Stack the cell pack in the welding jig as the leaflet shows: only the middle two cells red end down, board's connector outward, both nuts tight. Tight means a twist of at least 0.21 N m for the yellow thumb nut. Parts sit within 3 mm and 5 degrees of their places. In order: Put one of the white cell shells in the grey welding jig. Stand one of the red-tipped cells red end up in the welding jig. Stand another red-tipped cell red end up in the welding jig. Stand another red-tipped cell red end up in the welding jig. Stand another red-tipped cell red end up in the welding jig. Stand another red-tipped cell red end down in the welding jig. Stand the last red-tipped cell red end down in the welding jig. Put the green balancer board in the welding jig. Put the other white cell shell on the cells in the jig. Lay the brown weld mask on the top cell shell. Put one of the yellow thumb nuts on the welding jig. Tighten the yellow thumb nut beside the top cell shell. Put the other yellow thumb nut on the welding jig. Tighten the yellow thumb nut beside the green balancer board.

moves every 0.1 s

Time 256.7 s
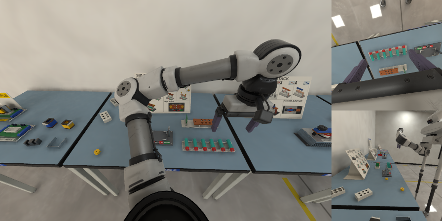C541 R552578308500600500400500502110e470552325 E501541

B539545500
B538544500
B537542501
B535540501
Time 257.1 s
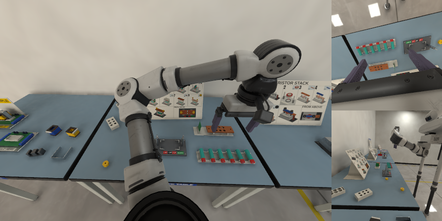C541 R552578308500600499400500502110e470552324 E501541

B534539500
B532537500
B529534500
B526530501
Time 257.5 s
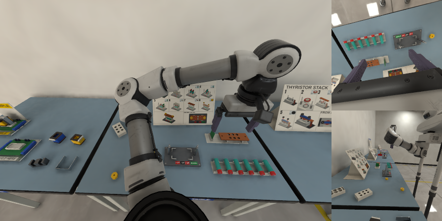C541 R552578308500600499400500502110e470552324 E501541

B524527500
B521524500
B518521500
B514517500
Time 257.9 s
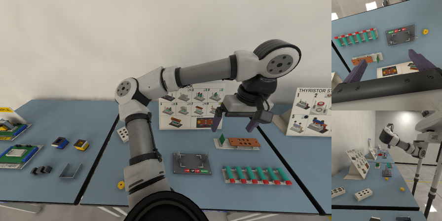C541 R552578308500600499400500502110e470552324 E501541

B511512500
B507508500
B504505500
hold
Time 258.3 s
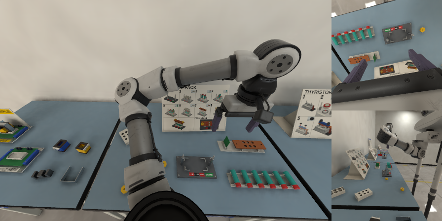C541 R552578308500600499400500502110e470552324 E501541

hold
hold
hold
hold
E500502
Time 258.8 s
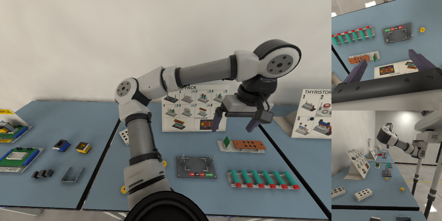C541 R552578308500600500400500502110e470552325 E501541

E499515
E498535
E498549
E498545
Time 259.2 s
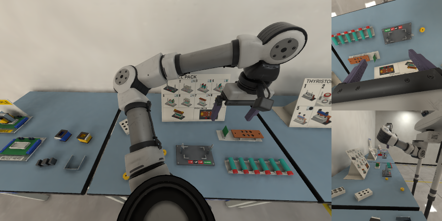C547 R552575310500600500400500501110e470550326 E500547

hold
hold
hold
hold
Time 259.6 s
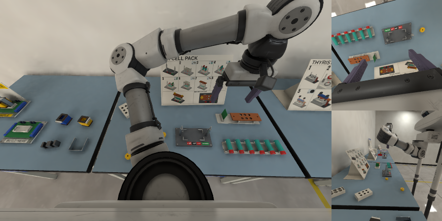C553 R551573312500600500400500500110e469547327 E500553

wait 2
R499500501500500500466
R495503504500499500500e491495495
R489506509500498500500e479488488
R478511517500496500500e466485480
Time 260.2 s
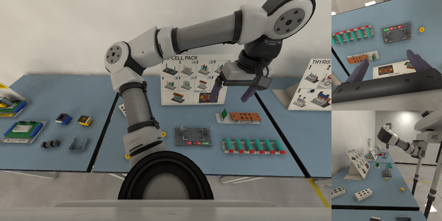C553 R549575313499600499400499499093e465545325 E500553

R468516524500494500500e460498480
R461520530500493500500e459510481
R459522532500493500500e458506476
R458521533500492500500e461505475
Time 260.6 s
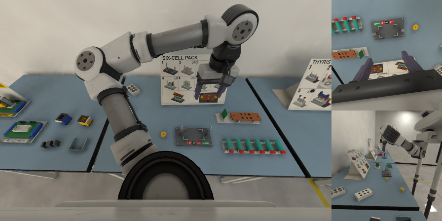C553 R534582325500600499401500490076e448546316 E500553

R457521533501492500500
R457522534501492500500
R457523534500492501500e474504477
R457522533500492501500e477498476
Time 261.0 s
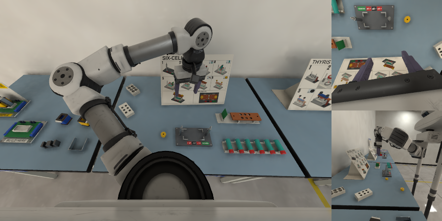C553 R519590337500600499402500480076e435551307 E500553

R457521533501492501500
R457522533501492500500
R457522533500492500500
R457522533500492500500
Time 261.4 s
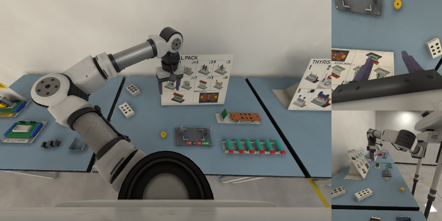C553 R499601353500600499406500467076e427555300 E500553

R457522533501493501500
R457522533501493501500
R458522533501492500500
R458522533501492500500
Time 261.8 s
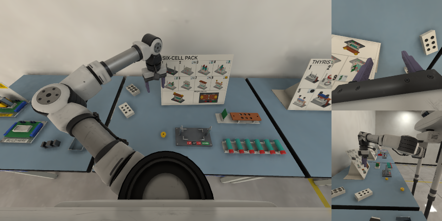C553 R483609365500600499409500458076e424561298 E500553

R458522534501492501500
R458522534500492501500
R458522534500492500500
R458521533501492500500
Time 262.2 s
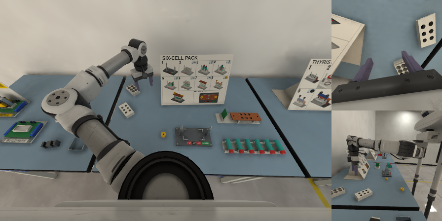C553 R463620381500600499416500446076e425566300 E500553

R458521533501492501500
R458521534501492501500
R459522534501492500500
R461521532501493500500
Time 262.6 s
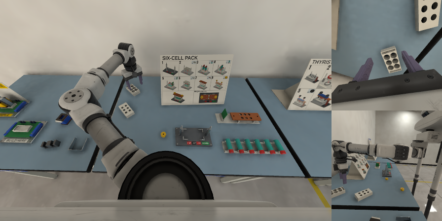C553 R445629395500600499422500437076e430571307 E500553

R466518529501494501500
R475513521501495501500
R485508514
R494503507501499500500
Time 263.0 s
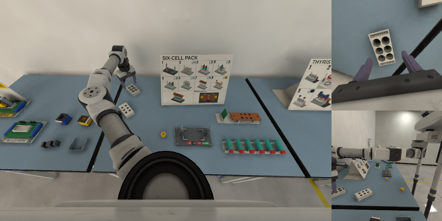C553 R433635404500600500427500432076e437575314 E500553

R499500503
hold
hold
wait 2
R501500501
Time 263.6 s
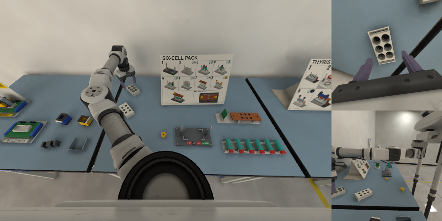C553 R433635405500600500427500431076e438575314 E500553

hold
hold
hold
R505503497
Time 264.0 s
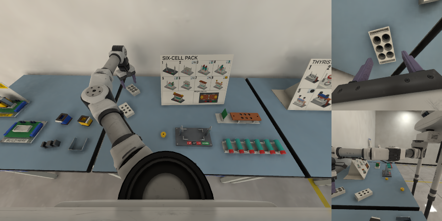C553 R433635405500600500427500431076e438575315 E500553

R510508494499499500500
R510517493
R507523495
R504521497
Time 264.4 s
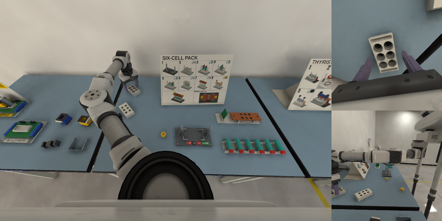C553 R437641402500600499428500431076e436578313 E500553

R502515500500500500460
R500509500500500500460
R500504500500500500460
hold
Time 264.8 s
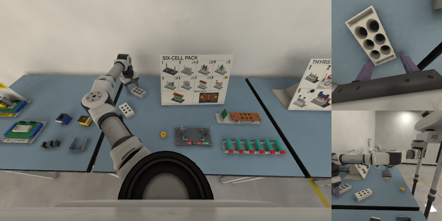C553 R437646402500600499428500431059e436580313 E500553

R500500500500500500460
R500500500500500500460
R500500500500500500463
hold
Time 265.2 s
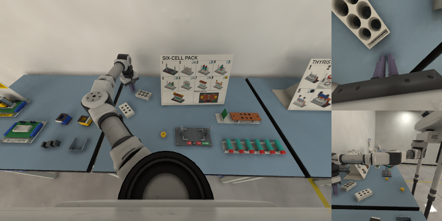C553 R437646402500600499428500431002e436580313 E500553

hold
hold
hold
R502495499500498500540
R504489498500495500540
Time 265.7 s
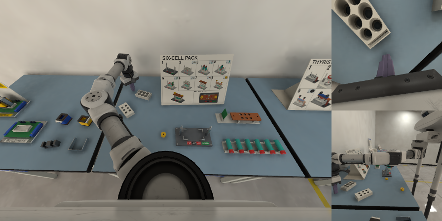C553 R438644402500600499429500429000e436579313 E500553

R509479495501491500540
R515474491501487500540
R525476485500483500540
R535484480500481499540
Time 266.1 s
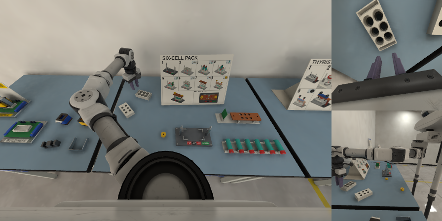C553 R446635397500600500445500416036e432574309 E500553

R536495479500482499540
R532503481500485499533
R523507486500490499500
R514507491500494500500
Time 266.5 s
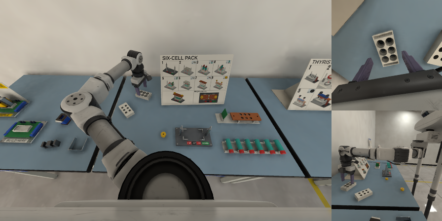C553 R457636390500600501462501407077e428574305 E500553

R506504496499497500500
R502502499
hold
hold
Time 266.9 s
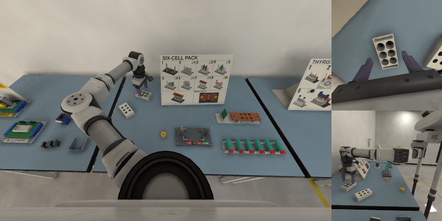C553 R458637390500600500464500407077e428574305 E500553

R500504500
R500509500
R500516500
R500519500
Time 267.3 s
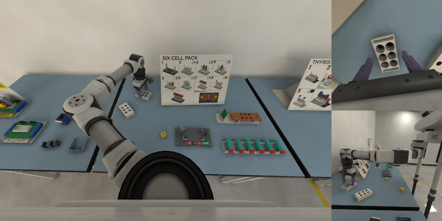C553 R458640390500600500464500407077e428576305 E500553

R500517499
R500511499500500500460
R500506500500500500460
R500503500500500500460
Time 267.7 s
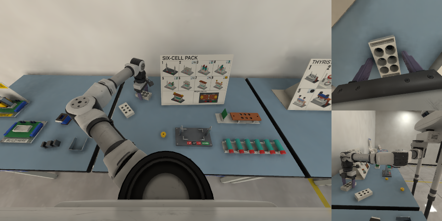C553 R458645389500600500464500407077e428578305 E500553

hold
R500500500500500500460
R500500500500500500460
R500500500500500500490
R500500500500500500490
R500500500500500500490
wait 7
R499500500
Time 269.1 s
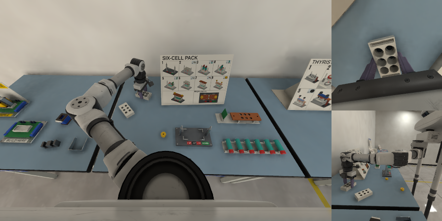C553 R458646389500600500464500407052e428579305 E500553

hold
hold
hold
R500494500
R501488497
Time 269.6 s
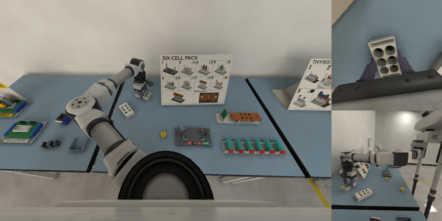C553 R458645389500600500464500407052e428578305 E500553

R506482487500499500500
R512481474500497499500e486493483
R516481463500496499500e482495476
R519483456500496500500
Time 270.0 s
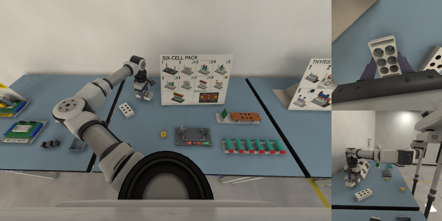C553 R462637380501600500467501406052e423575298 E500553

R521483453500496500500
R522484452499496500500
R523484453499496499500
R526484454499495499500
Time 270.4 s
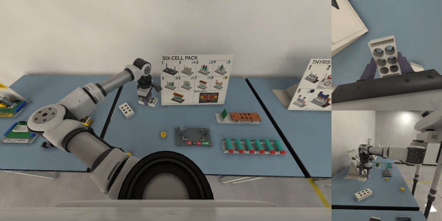C553 R471631360500600501472501404052e416571288 E500553

R530483457499495500500
R533483460499495500500
R537484463499496499500
R540484465499496499500
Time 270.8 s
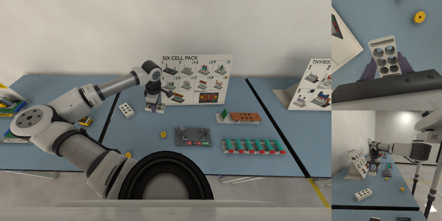C553 R484624343500600500479500402052e415566285 E500553

R543484469500496500500
R545484472500495500500
R546484473499495499500
R546485473499496499500
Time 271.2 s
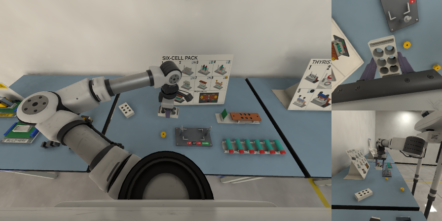C553 R502617330500600500486500401052e421560293 E500553

R546485474500496500500
R546484474500496500500
R546485474499496499500
R545488474499496499500
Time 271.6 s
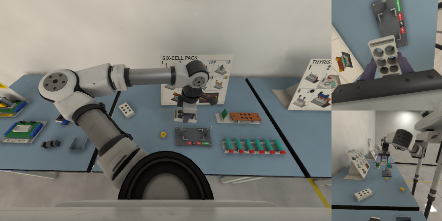C553 R521611319500600500491500400052e433552306 E500553

R540501477500496499500
R532513481500496500500
R520517489500497499500
R510514495500498499500
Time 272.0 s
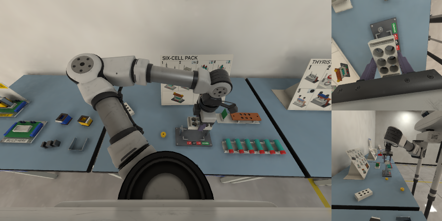C553 R534613312499600500497500400052e445549315 E500553

R503508498
hold
hold
R500500500
R500501500
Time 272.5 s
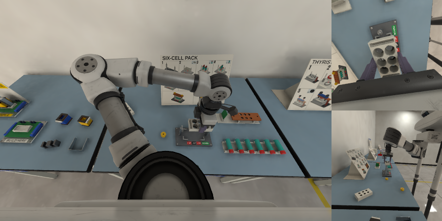C553 R536616311500600500498500400052e446550316 E500553

R497506502
R495512503499500501500
R494521503
R495528503500500501500
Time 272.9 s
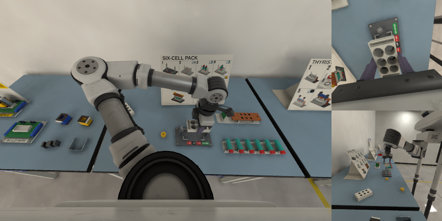C553 R534621312499600499498499400052e445552316 E500553

R497532502
R499532501
R499531500
R499528499
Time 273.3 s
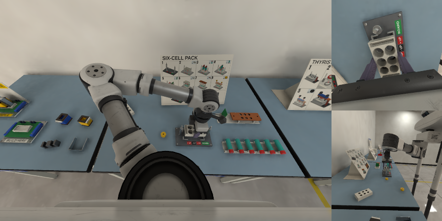C553 R533635313499600499498499400052e446558318 E500553

R500521499
R500514499
R500509500
R500507500
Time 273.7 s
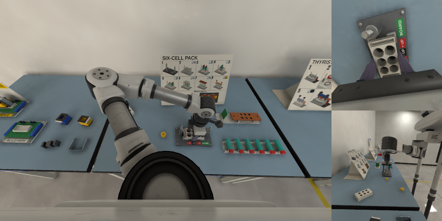C553 R533642312499600500498500400052e447562320 E500553

hold
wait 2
R500501500500500500514
hold
hold
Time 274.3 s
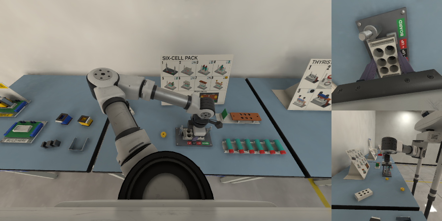C553 R533643312499600500498500400052e447562320 E500553

hold
hold
hold
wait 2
R500494500
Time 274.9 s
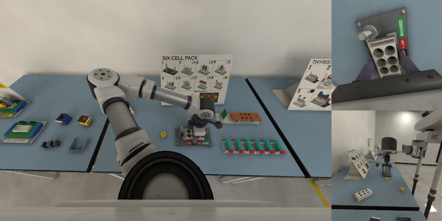C553 R533643312499600500498500400066e447562320 E500553

R500486500500501500500
R503475500501503500500e502490498
R508466499503506501500
R516458498506512501500
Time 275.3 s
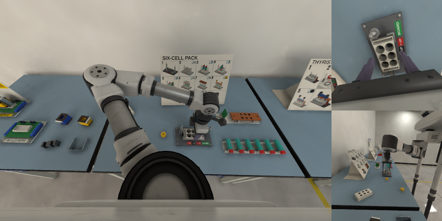C553 R535633312499600502494502400066e447558319 E500553

R523454498509518502500
R531457496510521503500
R538464495510522504466e548476515
R546478493510522506500e562493523
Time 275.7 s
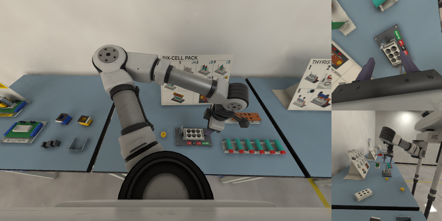C553 R547616311497599516466514407066e462546324 E500553

R551493492510522508500e573500524
R553505492510520509500e580498517
R552510492510519509500
R552511491509518508500
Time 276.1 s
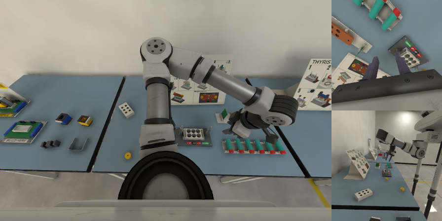C553 R568616307492595531438520424036e494545330 E500553

R553512491509518508500
R553512492509518508500
R553512492509518509500
R553512492509518509500
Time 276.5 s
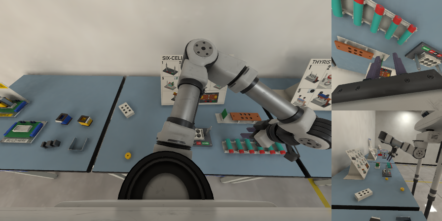C553 R590621304490589545418519446032e524545325 E500553

R553512491509518508500
R553512491509518508500
R553512492509518508500
R553512492509518509500
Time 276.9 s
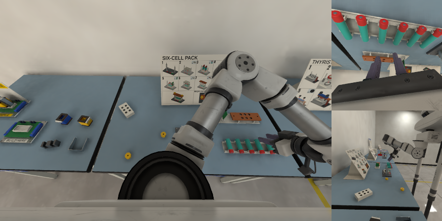C553 R613626300493581559405513471032e548549314 E500553

R553512492509518509500e544510466
R550511492508517508500e538508466
R545509494507515506500e531512471
R533507496505511504500e520510480
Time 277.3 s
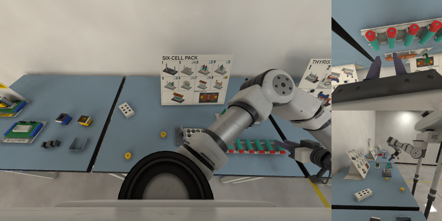C553 R633630296498573569400503495032e564553301 E500553

R520505498503507503500
R509503500
hold
R500500501500501500500
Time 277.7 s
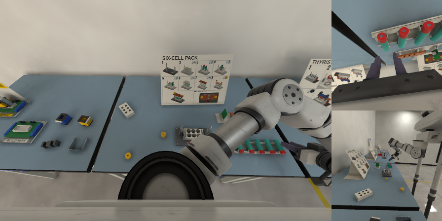C553 R639631295501571571400500501032e567555297 E500553

hold
hold
R500505499
R500512499
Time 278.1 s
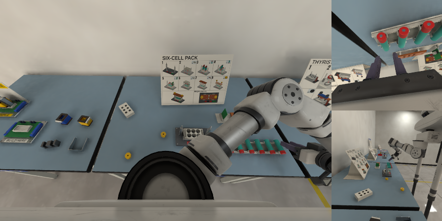C553 R639632295501571571400500502032e567555297 E500553

R500519499
R500522499
R500520499
R500514500500500500468
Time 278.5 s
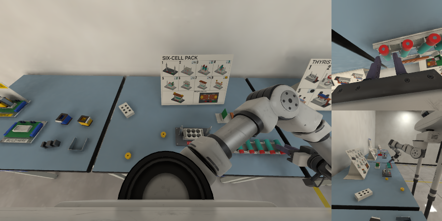C553 R639640295501571571400500502032e569560296 E500553

R500507500
R500503500
hold
hold
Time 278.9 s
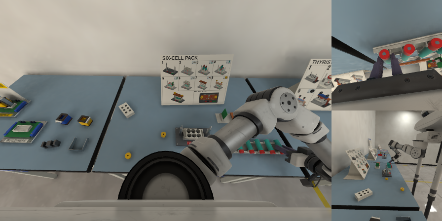C553 R639642295501571571400500502020e569561296 E500553

hold
R500495500
R499487499499500500500
R490476499495500500500
R480469497490500500500
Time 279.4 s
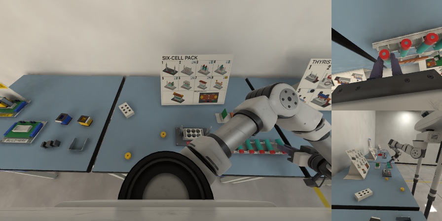C553 R637637294501573569400500502020e567558298 E500553

R469466497485500500500
R462466495482499500500
R456471495480499501500
R451477494479500501500
